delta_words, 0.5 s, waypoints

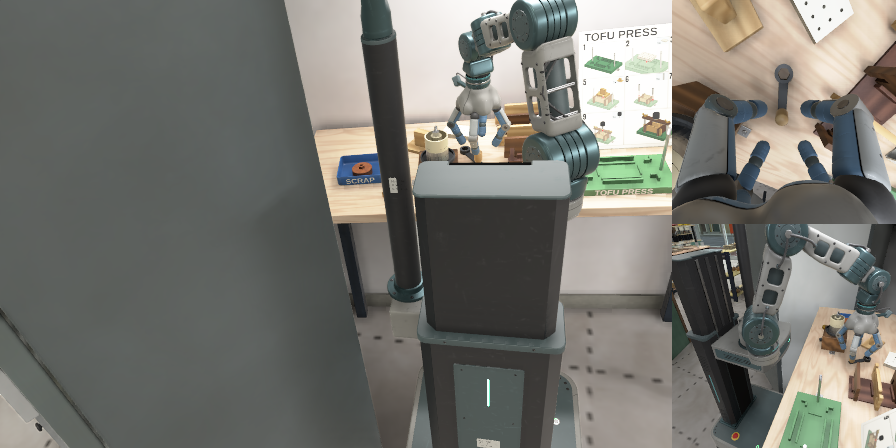R 244 819 1314, 0 100 0, 93 0 -37, 66, tips 0 -43 157, 42 0 157, 0 42 157, -43 0 157. Base. Camera 891, -10 62 78, 99 17 0

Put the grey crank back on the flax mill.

R left 3 down 34 near 3 cw 3 close 31t500516498i482500497m500480497r520500497 B500500500
